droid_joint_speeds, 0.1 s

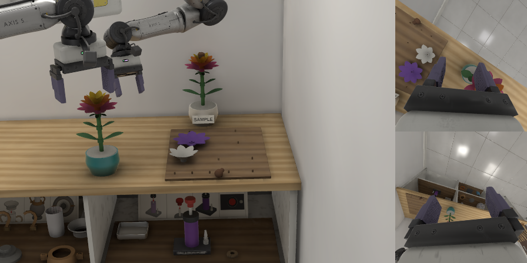R joints 76 35 -76 105 81 -98 68, 505 -139 492, 0 0 -100, 0 -100 0, 94. L joints -29 55 -85 142 -56 -82 -96, 4 187 282, 50 -7 -86, -14 -99 0, 60. Torso joints 593. Base. Camera 1715 -580 927, -80 46 -39, 52 86 -3

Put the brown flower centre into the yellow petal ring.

[0.00, 0.00, 0.00, 0.00, 0.00, 0.00, 0.00, 0.00, 0.57, 0.43, 0.17, -0.13, 1.09, 0.64, -0.42, 0.36, 0.000, 0.000, 0.000, 0.00]
